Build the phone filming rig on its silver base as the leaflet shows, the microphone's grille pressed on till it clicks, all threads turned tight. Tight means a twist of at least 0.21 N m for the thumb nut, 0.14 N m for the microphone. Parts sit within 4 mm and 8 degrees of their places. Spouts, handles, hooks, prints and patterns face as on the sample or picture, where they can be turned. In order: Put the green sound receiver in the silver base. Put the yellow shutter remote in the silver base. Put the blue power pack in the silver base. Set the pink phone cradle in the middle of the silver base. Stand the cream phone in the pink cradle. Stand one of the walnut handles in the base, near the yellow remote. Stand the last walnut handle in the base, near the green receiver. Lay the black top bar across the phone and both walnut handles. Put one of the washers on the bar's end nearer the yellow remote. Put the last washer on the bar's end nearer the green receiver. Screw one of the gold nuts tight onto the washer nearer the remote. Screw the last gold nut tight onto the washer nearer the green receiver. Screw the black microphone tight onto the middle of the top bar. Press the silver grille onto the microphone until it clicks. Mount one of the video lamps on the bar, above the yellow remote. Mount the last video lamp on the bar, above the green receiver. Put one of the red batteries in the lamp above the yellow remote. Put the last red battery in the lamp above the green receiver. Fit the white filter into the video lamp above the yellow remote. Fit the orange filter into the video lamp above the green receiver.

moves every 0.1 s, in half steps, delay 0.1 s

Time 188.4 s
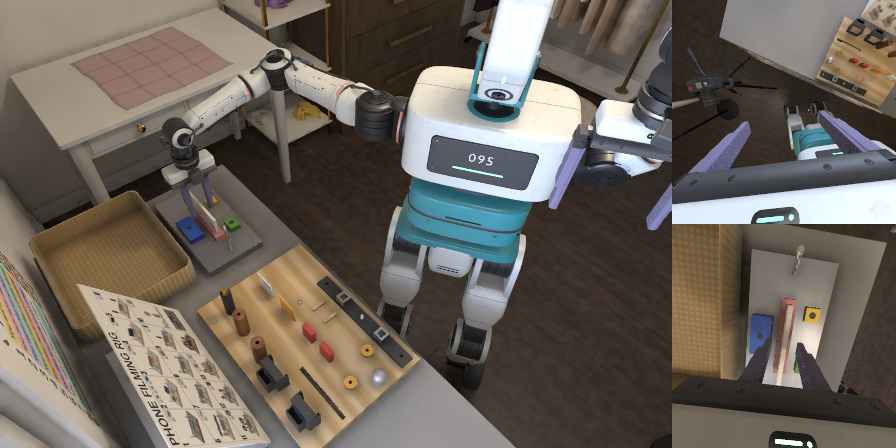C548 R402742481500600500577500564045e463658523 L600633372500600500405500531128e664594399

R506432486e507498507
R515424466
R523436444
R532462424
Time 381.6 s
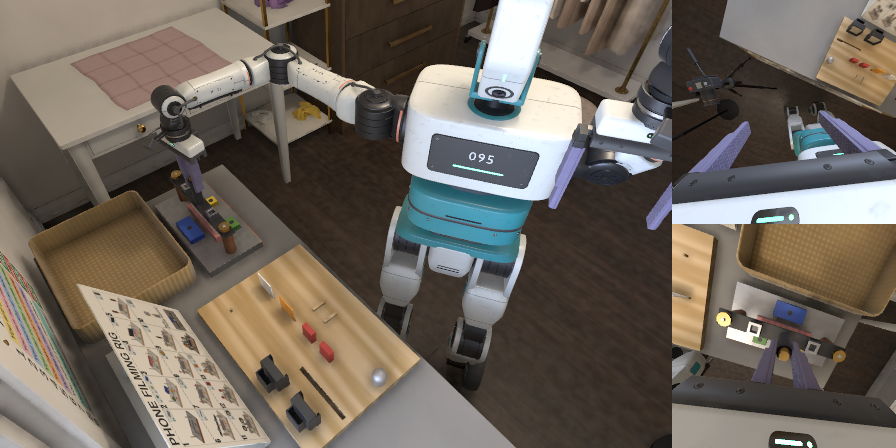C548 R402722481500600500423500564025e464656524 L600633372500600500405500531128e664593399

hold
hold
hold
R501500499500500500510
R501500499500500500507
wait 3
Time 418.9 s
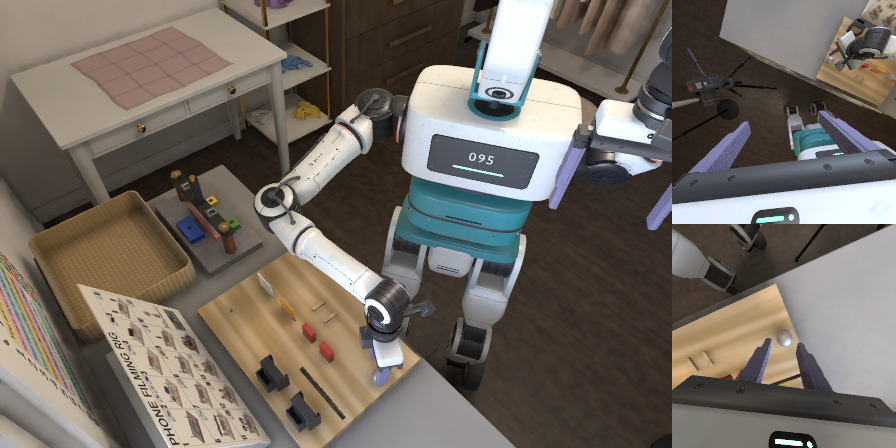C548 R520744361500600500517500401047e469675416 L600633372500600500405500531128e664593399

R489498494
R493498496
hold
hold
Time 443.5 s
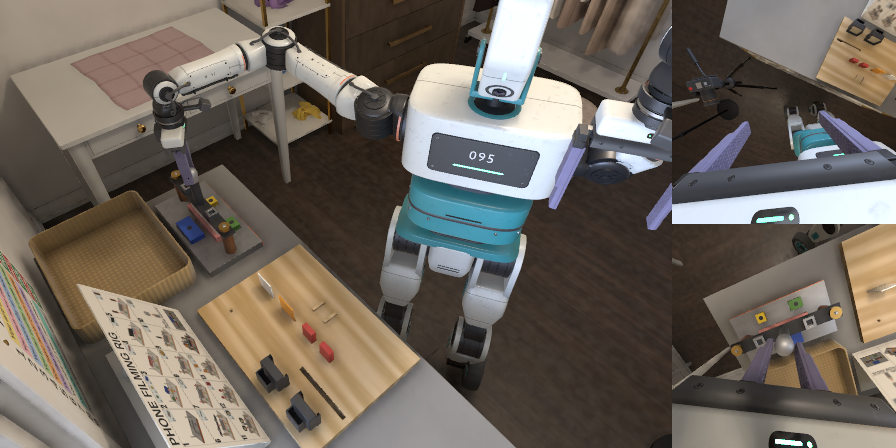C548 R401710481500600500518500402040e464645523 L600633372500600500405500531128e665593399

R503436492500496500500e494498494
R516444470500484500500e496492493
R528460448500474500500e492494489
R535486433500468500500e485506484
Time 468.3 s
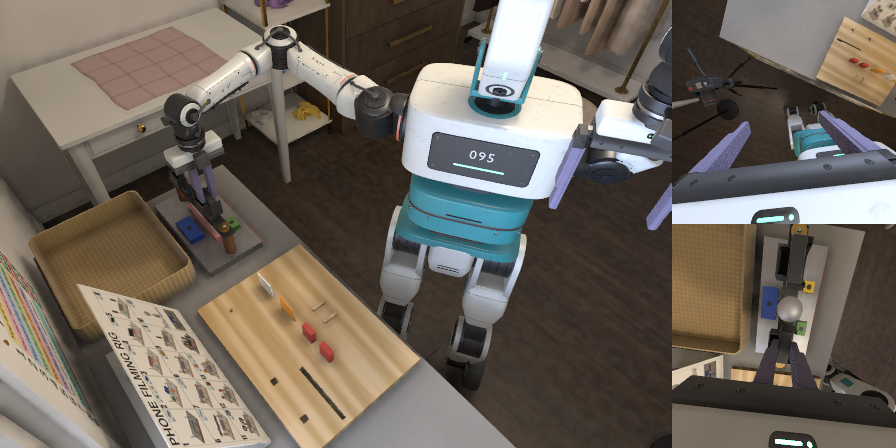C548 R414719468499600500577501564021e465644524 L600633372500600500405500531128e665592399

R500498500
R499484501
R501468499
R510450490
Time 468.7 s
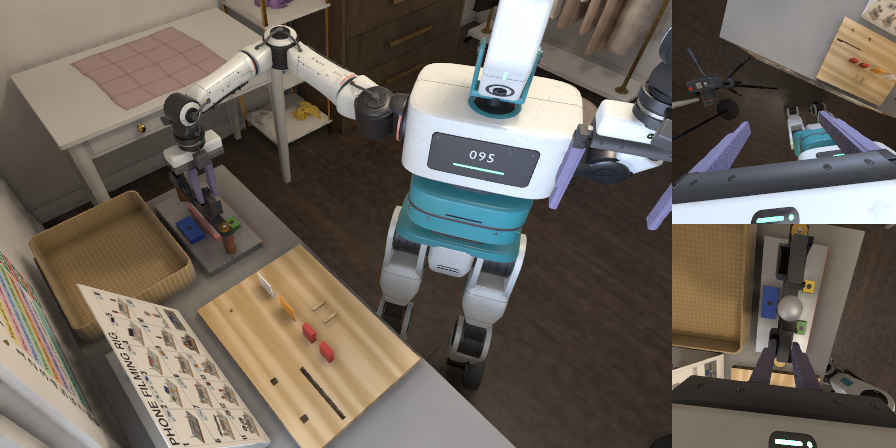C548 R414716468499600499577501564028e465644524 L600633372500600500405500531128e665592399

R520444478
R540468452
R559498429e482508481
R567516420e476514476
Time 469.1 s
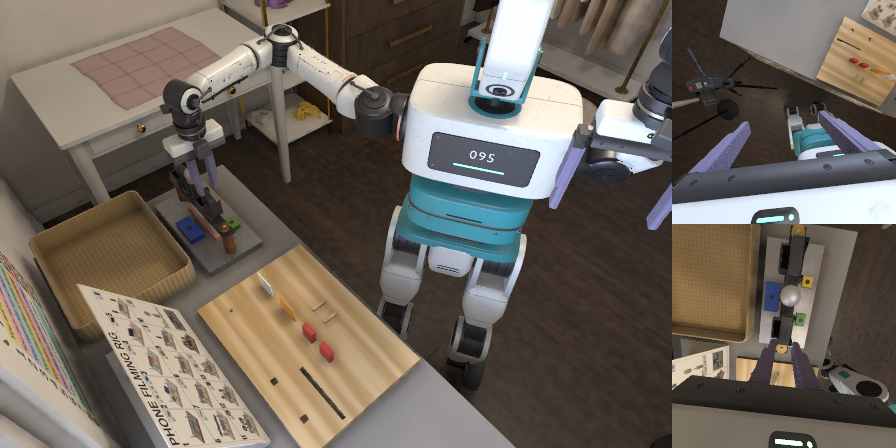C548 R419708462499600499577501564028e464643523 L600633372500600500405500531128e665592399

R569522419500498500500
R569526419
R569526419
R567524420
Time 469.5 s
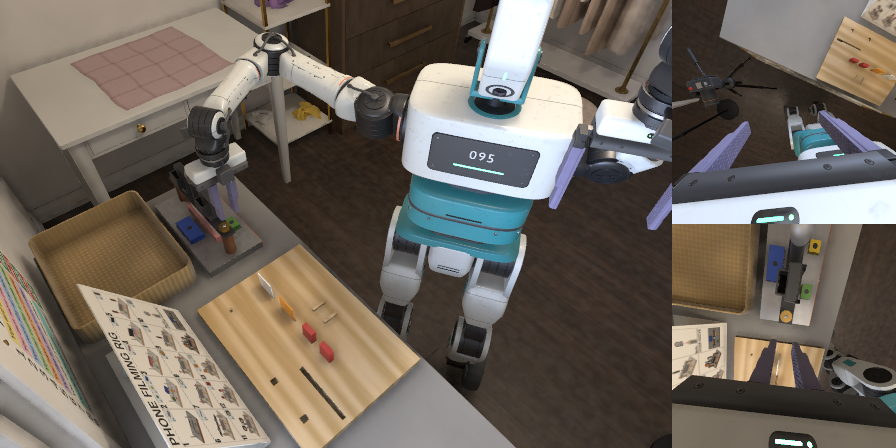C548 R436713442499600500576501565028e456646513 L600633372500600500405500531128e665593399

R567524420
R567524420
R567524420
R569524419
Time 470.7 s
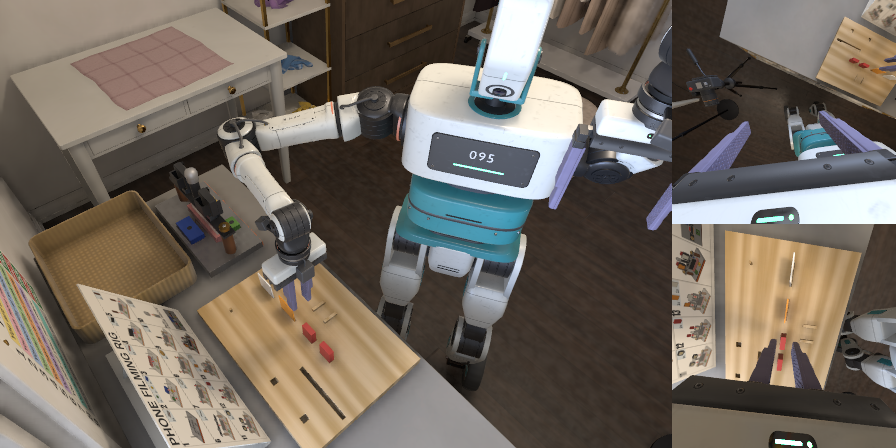C548 R481729390500600500576500565028e446669453 L600633372500600500405500531128e665593399

R556536434
R540544452
R523550472
R509548489
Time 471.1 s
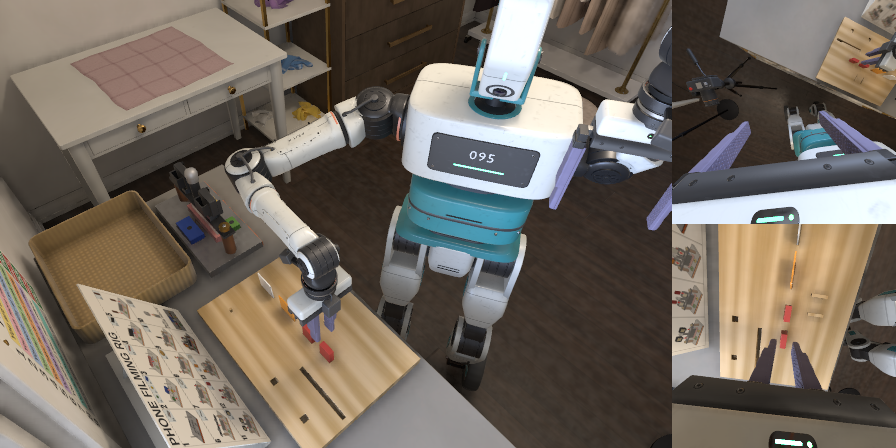C548 R492738377500600500576500566028e452675440 L600633372500600500405500531128e665593399

R503536497
R500520500
R500506500
hold
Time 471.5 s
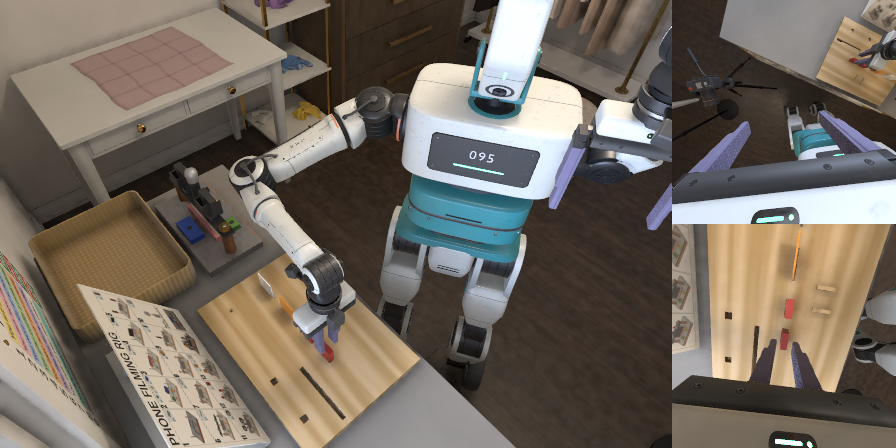C548 R493744376500600500576500566028e453677440 L600633372500600500405500531128e665593399

hold
hold
R499510501
R500518503
R500522503
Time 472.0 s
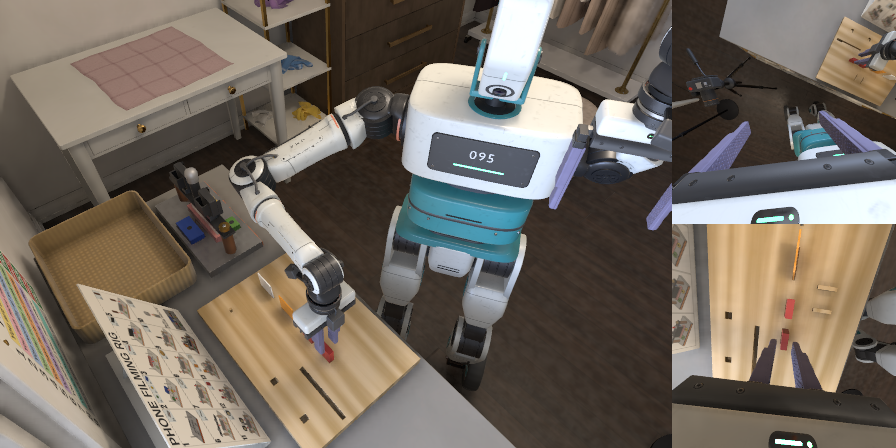C548 R493746377500600500576500566028e453678441 L600633372500600500405500531128e665593399

R500524500
R500522500
R500516500
R500508500
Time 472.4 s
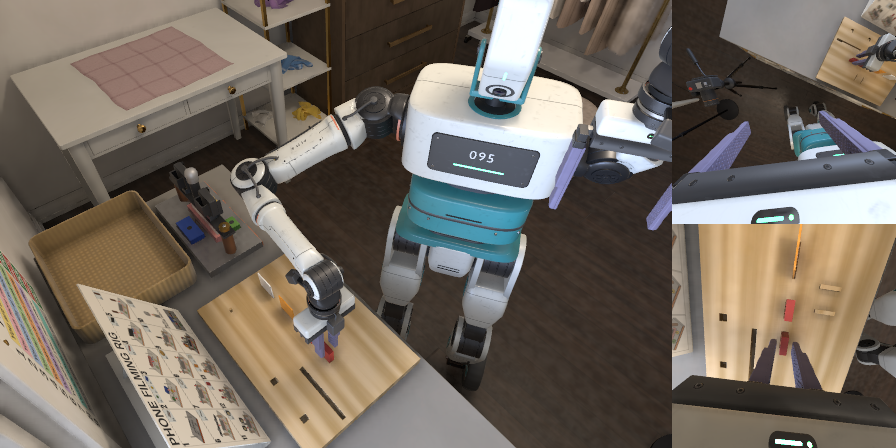C548 R493751377500600500575500566028e453680441 L600633372500600500405500531128e665593399

hold
hold
R499500499500500500482
hold
R500500500
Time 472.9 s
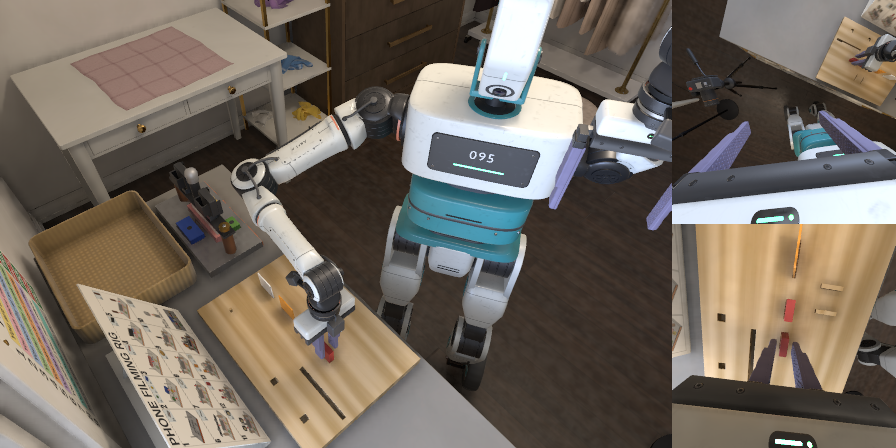C548 R492751377500600500575500566024e453680441 L600633372500600500405500531128e665593399

hold
R500500500500500500496
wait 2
R500488500
R500474500
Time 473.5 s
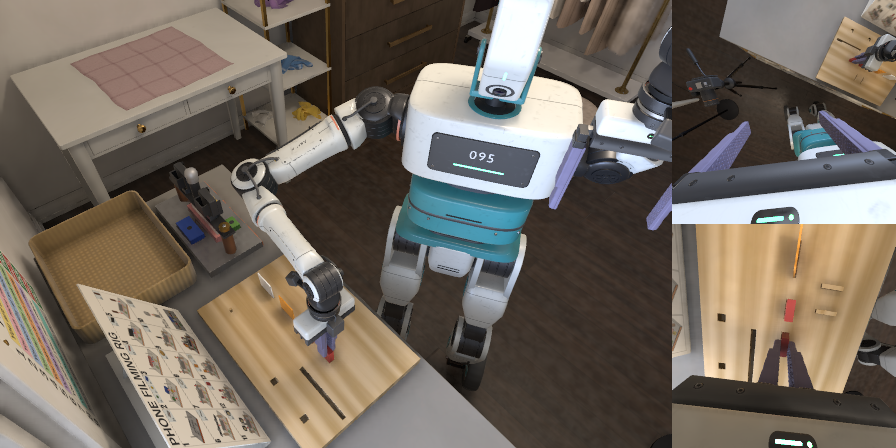C548 R493751377500600500575500566013e453679441 L600633372500600500405500531128e665593399

R499460501
R494450506
R479440521
R460436539
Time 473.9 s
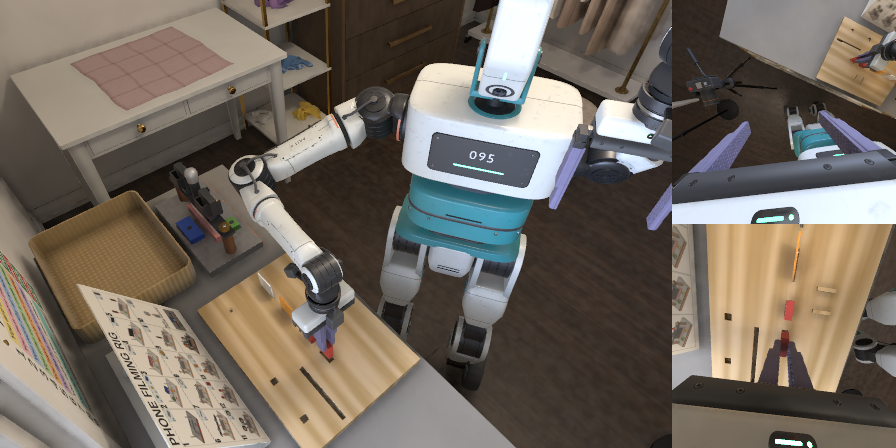C548 R491742378500600499575500566013e451675443 L600633372500600500405500531128e665593399

R441446554
R428462564
R424472568503502500500
R424474571
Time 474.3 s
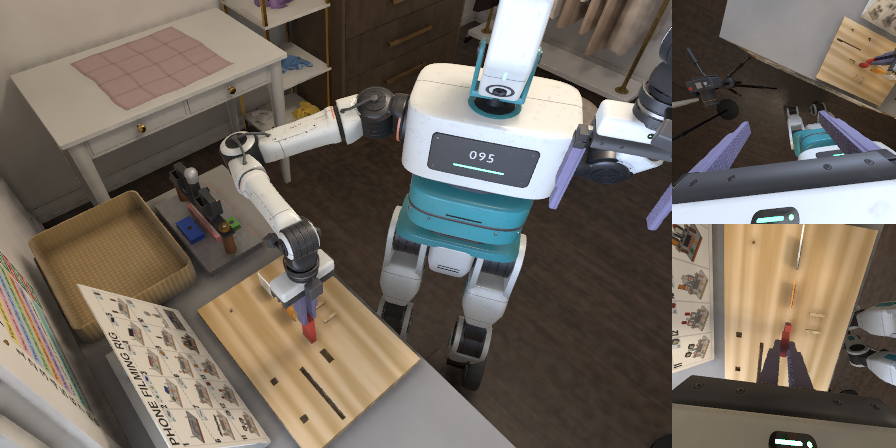C548 R478731390500600499576501565013e445668461 L600633372500600500405500531128e665593399

R426474570
R426472570
R424474571
R423472570
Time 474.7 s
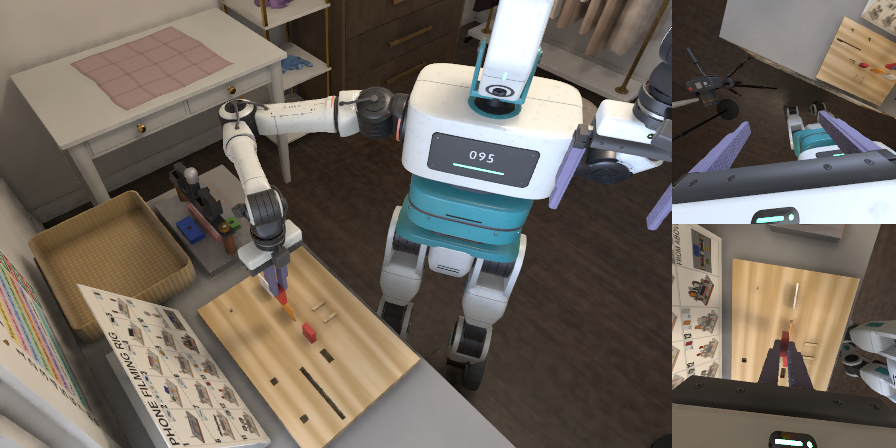C548 R461725406500600500576500565013e444660481 L600633372500600500405500531128e665593399

R424472568
R424472568
R426474570
R424474571e523478561
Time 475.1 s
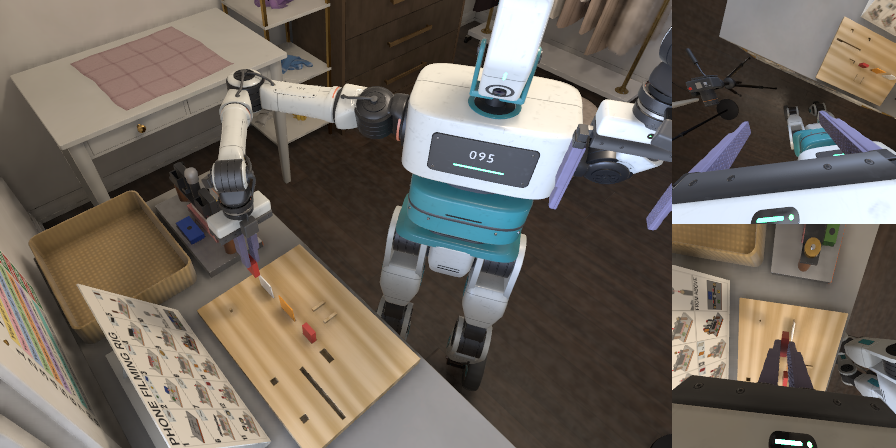C548 R444719421500600500576500565013e448652498 L600633372500600500405500531128e665593399

R424474571e523484553
R424472568
R424472568
R426472570
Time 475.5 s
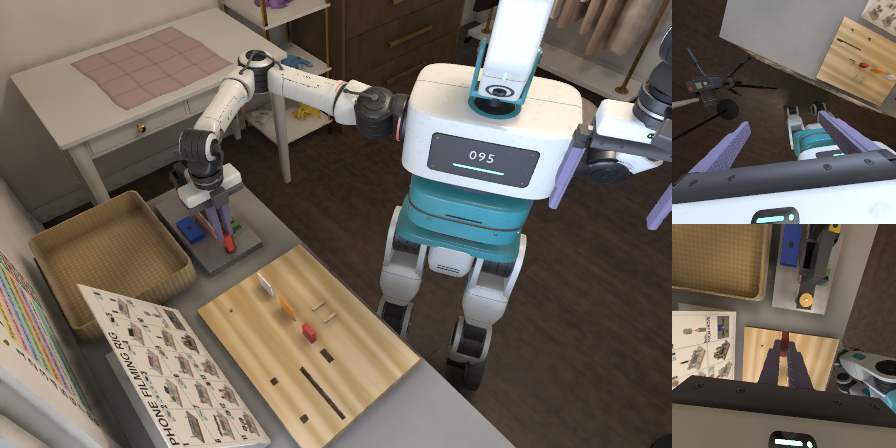C548 R427713436501600500576500565013e453648508 L600633372500600500405500531128e665593399

R426472570
R423474570
R423474570e507498510
R426474570e503506506
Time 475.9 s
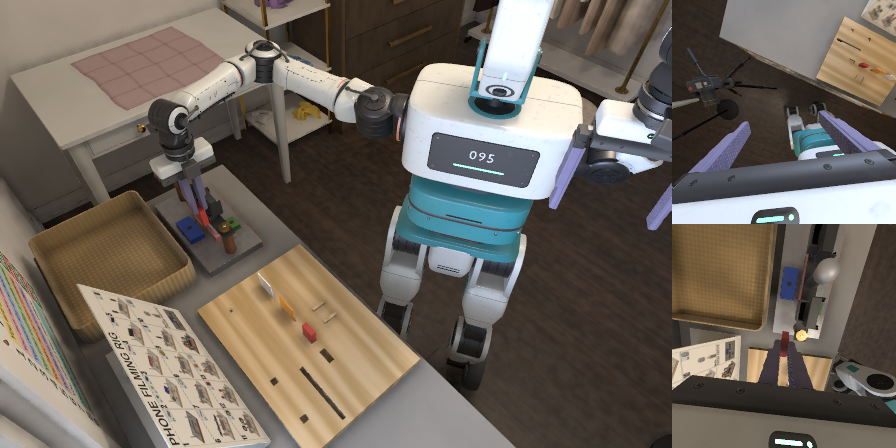C548 R410707452501600500576500565013e455647512 L600633372500600500405500531128e665593399

R428472570
R434474570
R447476569
R460478567
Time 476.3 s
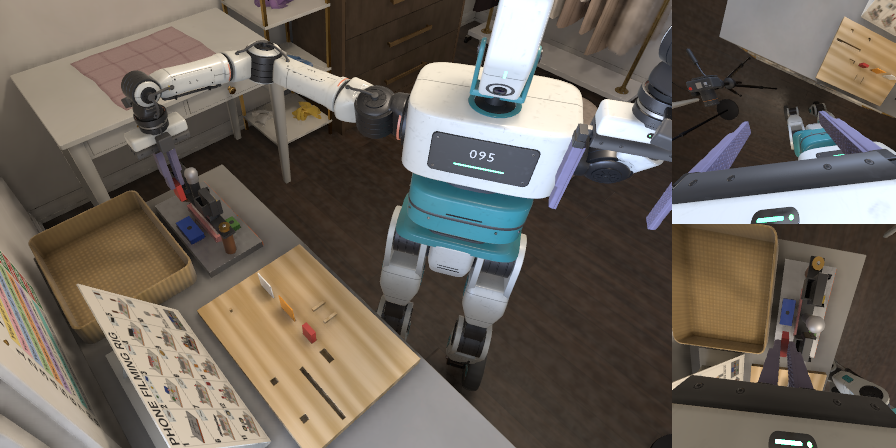C548 R395701467501600500576500565013e455647511 L600633372500600500405500531128e665592399

R474480568
R482482565
R487486561
R491492556500502500500
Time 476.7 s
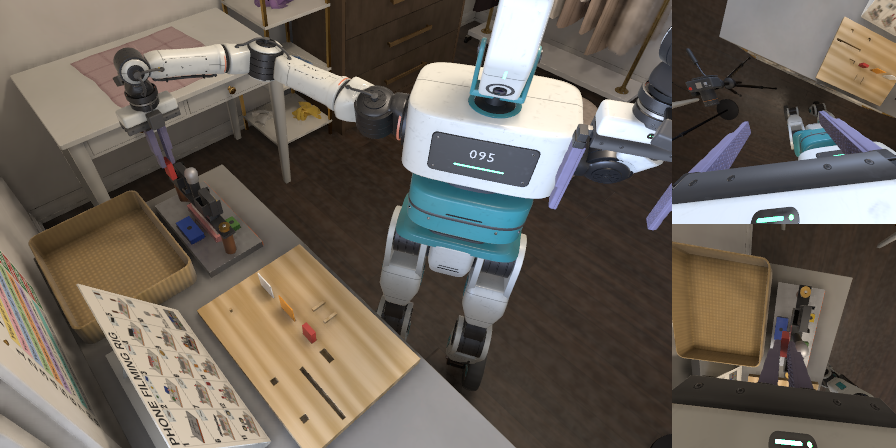C548 R390697482500600500576500565013e456645513 L600633372500600500405500531128e665592399

R494510545
R495526532
R496530518
R497528506
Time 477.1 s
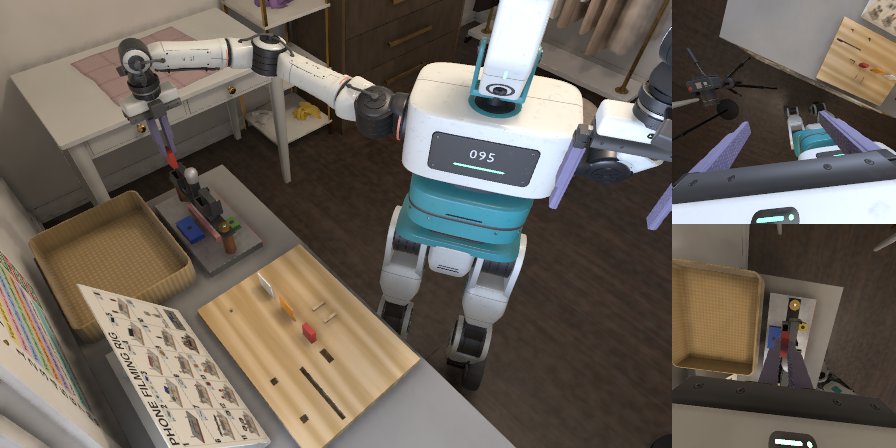C548 R388700491500600500576500564013e458645516 L600633372500600500405500531128e665592399

R500518500
hold
hold
hold
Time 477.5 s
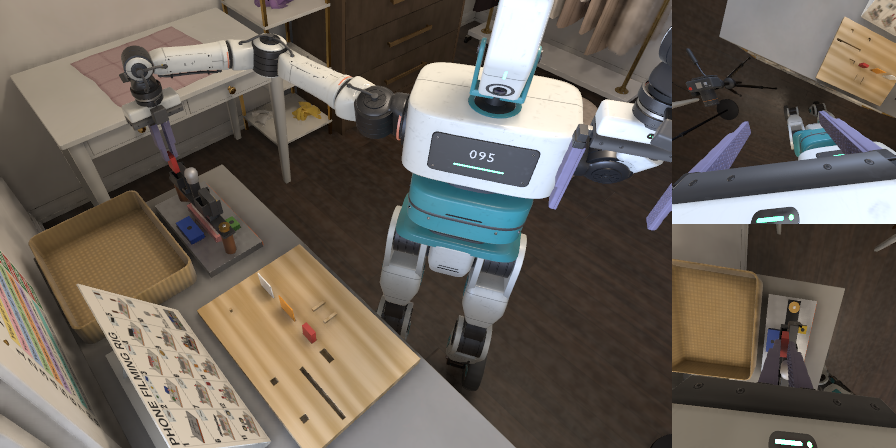C548 R388703491500600500576500564013e458645516 L600633372500600500405500531128e665592399

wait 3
R500500500
R497504500
R497508500e499510499
R500510500
R500510500
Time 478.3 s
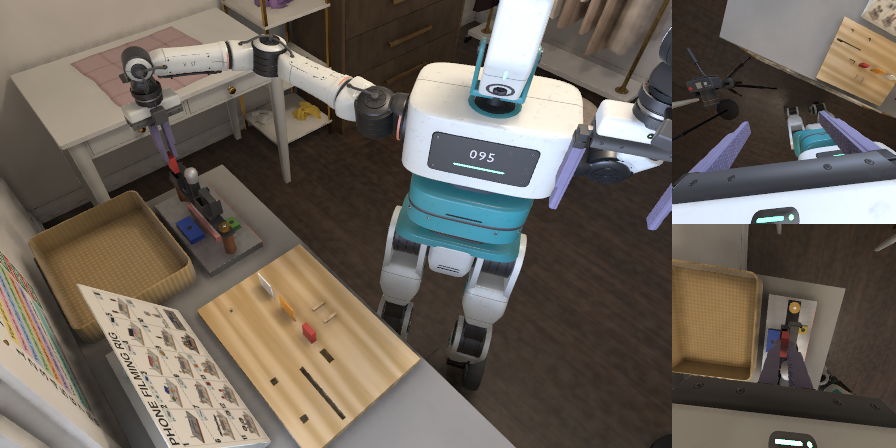C548 R388704491500600500576500564013e458647516 L600633372500600500405500531128e665593399

R500510500
R500510500
R500510500
R500510500
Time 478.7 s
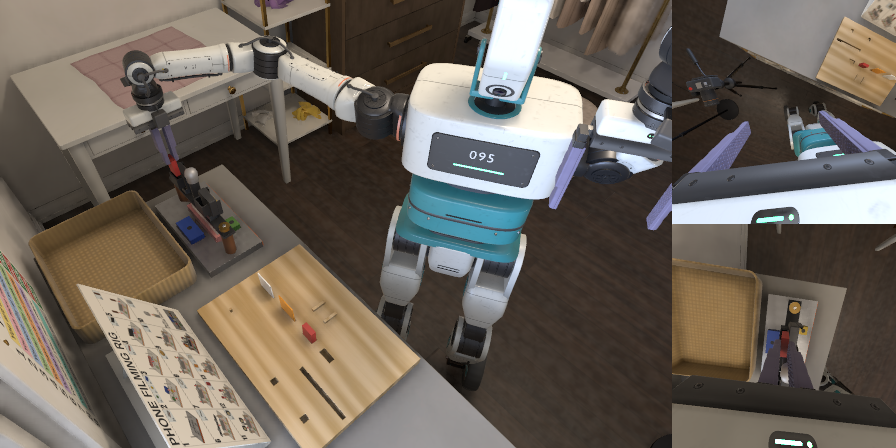C548 R388707491500600500576500564013e458647516 L600633372500600500405500531128e665593399

R500510500
R500510500
R500510500
R500510500
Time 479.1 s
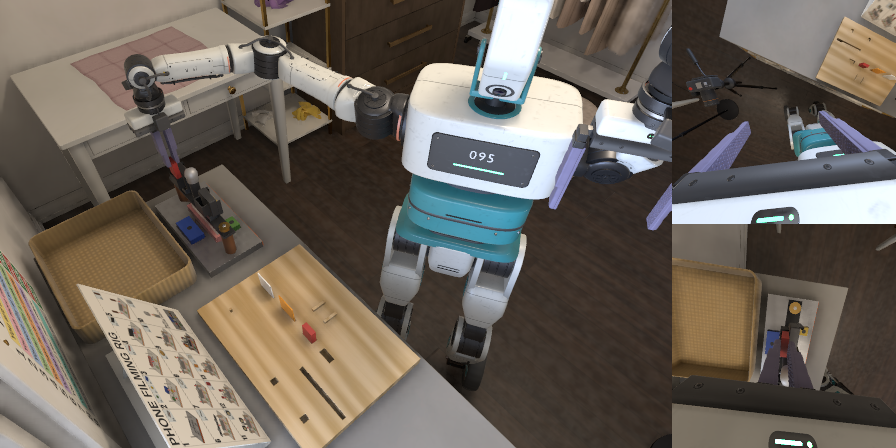C548 R388709491500600500576500564013e458647516 L600633372500600500405500531128e665593399

R500510500
R500510500
R500510500
R500510500
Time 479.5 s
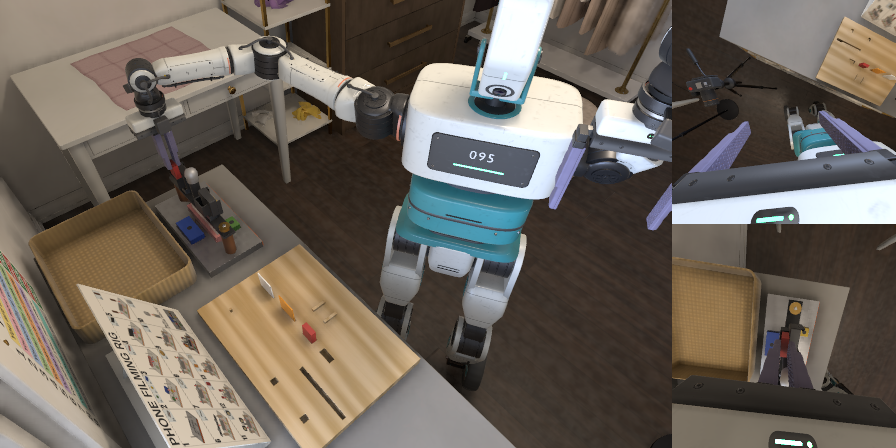C548 R388711491500600500576500564013e458647517 L600633372500600500405500531128e665593399

R500510500
R500510500
R500510500
R500510500
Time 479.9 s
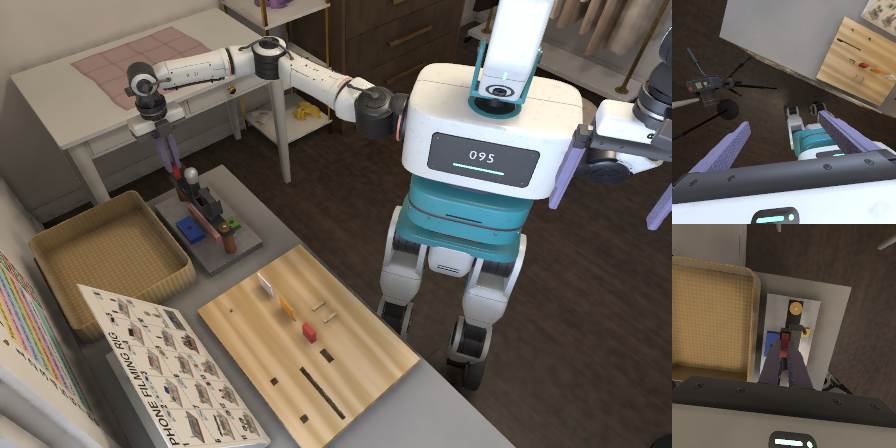C548 R388714491500600500577500564013e458648517 L600633372500600500405500531128e665593399

R500510500
R500508500
hold
hold
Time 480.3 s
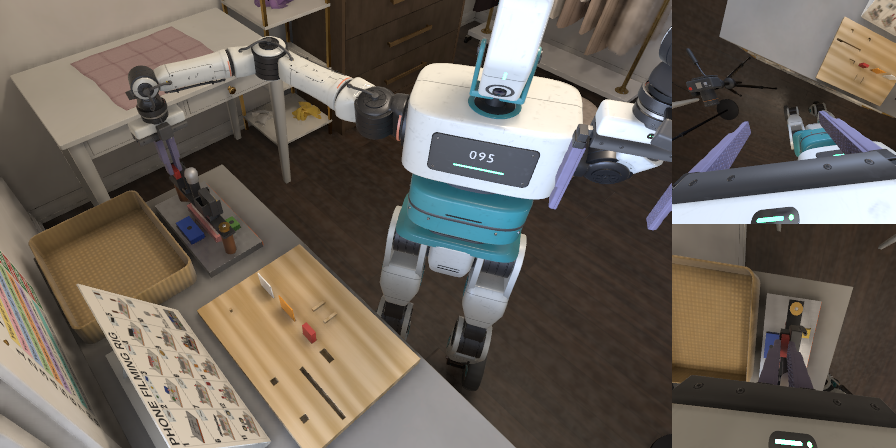C548 R388716491500600500576500564013e458648517 L600633372500600500405500531128e665593399

hold
R500500500500498500514
hold
hold
hold
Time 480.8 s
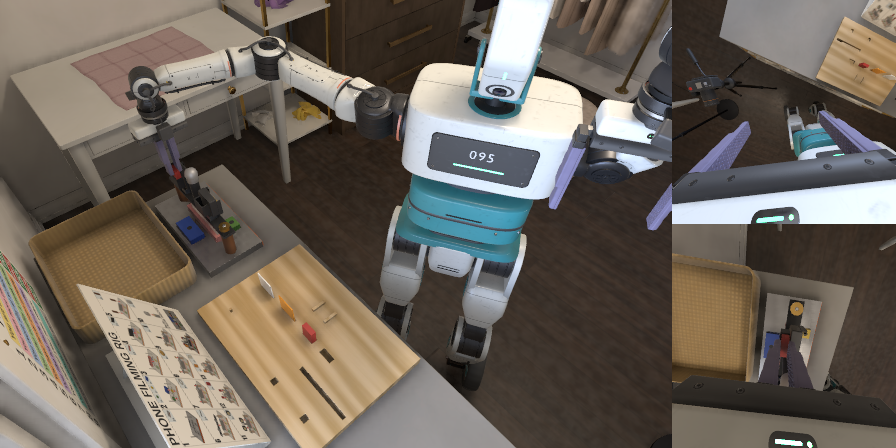C548 R388716491500600500576500565013e458648517 L600633372500600500405500531128e665593399

hold
hold
R500492500
R500476500
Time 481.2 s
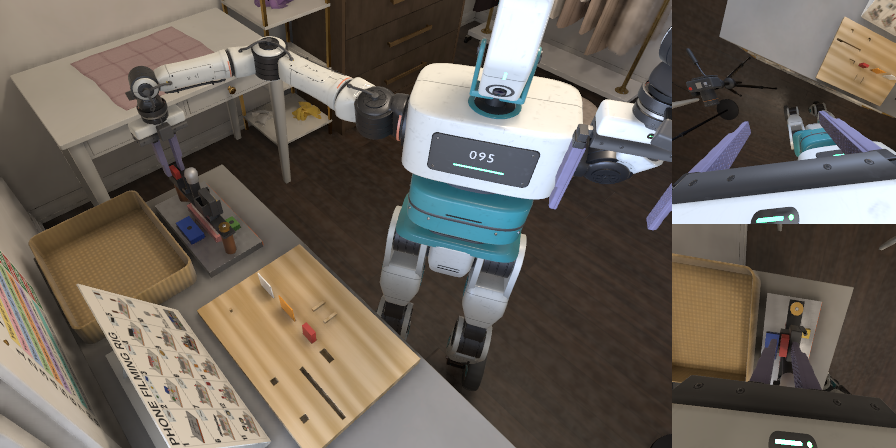C548 R388715491500600500576500565027e458648517 L600633372500600500405500531128e665593399

R499456493
R496442479
R498454452
R500488419e475514466
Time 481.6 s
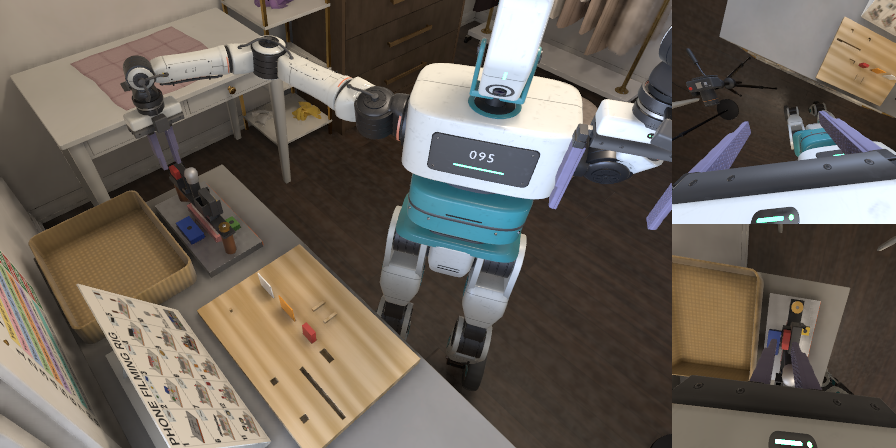C548 R387705488500600500576500565027e456646514 L600633372500600500405500531128e665593399

R515514407
R542522411
R567522423
R577522427
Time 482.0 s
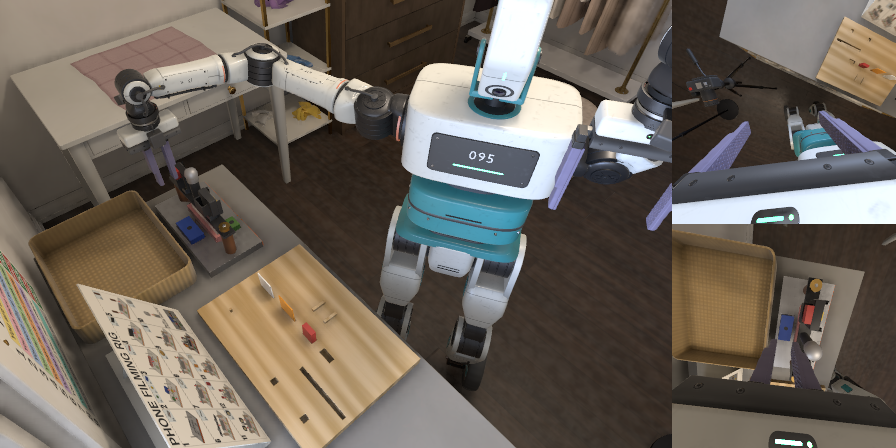C548 R391707470500600500576500565027e454648511 L599633372500600500405500531128e665593399

R579524429
R577524430
R579522429
R579522429e492510489
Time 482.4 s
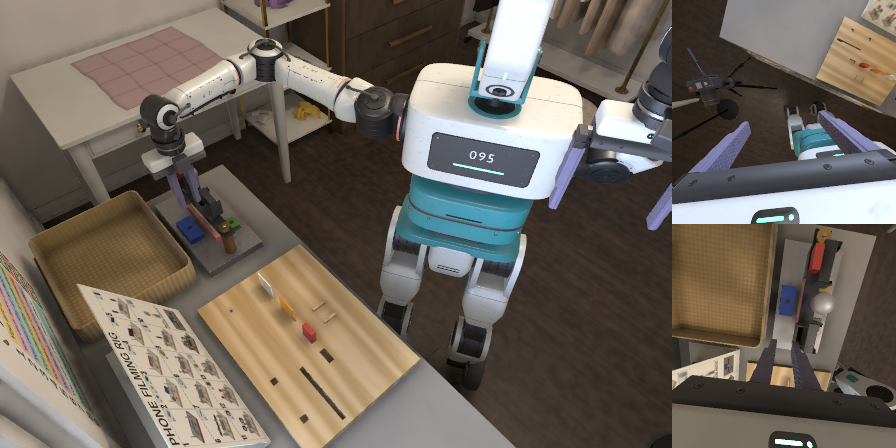C548 R411713453499600500576500565027e456647513 L600633372500600500405500531128e665593399

R579522429e486514480
R577522430
R577522427
R577522427
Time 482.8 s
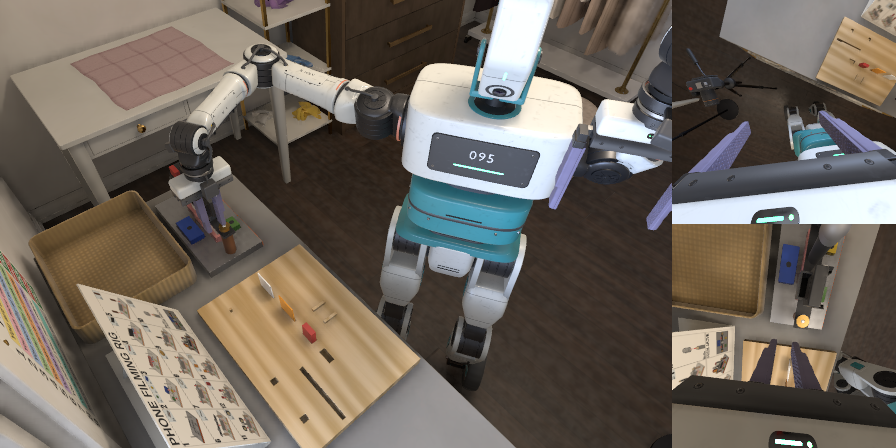C548 R428718437500600500576500565027e452649507 L600633372500600500405500531128e665593399

R576522429
R577522430
R577522430
R579522429
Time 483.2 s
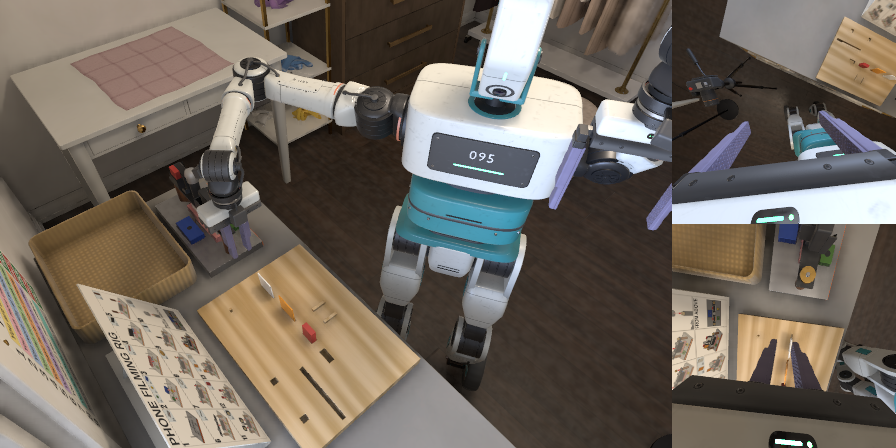C548 R445723422500600500576500565027e447654495 L600633372500600500405500531128e665593399

R577522427
R577522430
R577522430
R577522427e495526407
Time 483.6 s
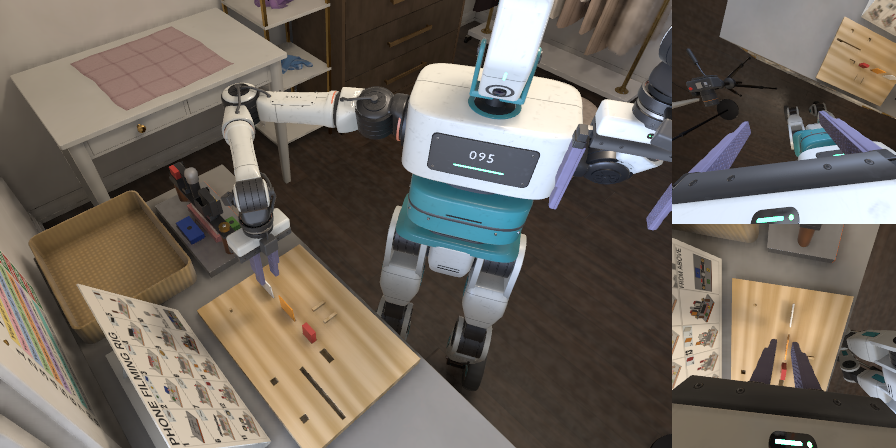C548 R463728406500600500576500565027e443662476 L600633372500600500405500531128e665593399

R573526432e503524408
R567530437e510530415
R556540451
R536548468
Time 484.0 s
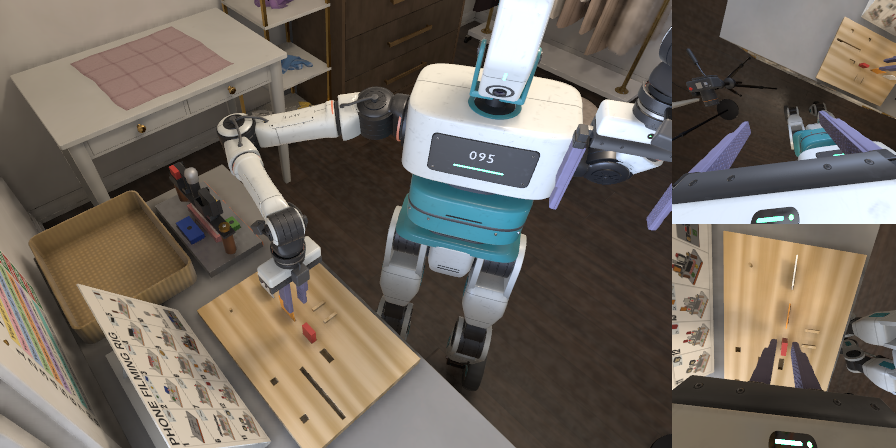C548 R478734392500600500576500565027e445668457 L600633372500600500405500531128e665593399

R517550483
R507542493
R501528499
hold
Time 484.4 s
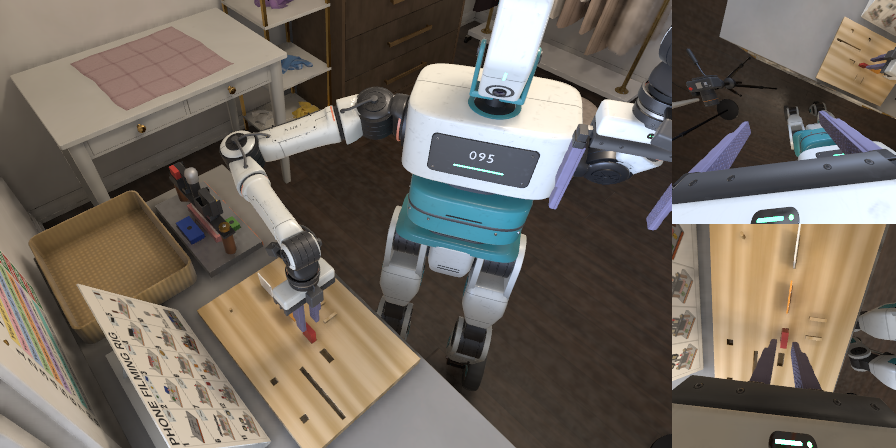C548 R482743389500600500576500565027e446671454 L600633372500600500405500531128e665593399

hold
hold
hold
hold
R499510501
